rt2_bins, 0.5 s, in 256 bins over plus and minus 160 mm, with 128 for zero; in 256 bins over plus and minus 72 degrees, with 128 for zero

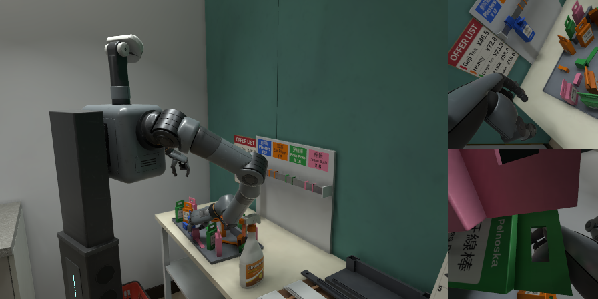R 368 -7 59, 28 61 -74, -83 55 14, 14, tips 16 26 123, 25 68 125, 6 44 71, -13 41 62. L 542 278 231, 13 12 -98, -70 71 -1, 28, tips 17 -16 124, 26 -76 125, 6 -44 75, -13 -40 66. Base. Camera -526 -975 667, 74 65 -18, 66 -75 -2

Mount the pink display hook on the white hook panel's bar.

0 129 127 185 128 128 128 254 129 128 129 128 128 128 128 128 125 128 129 125 128 128 128 128 128 128 181 128 128 128 128 128 128 128 128 128 128 128 128 128 128 128
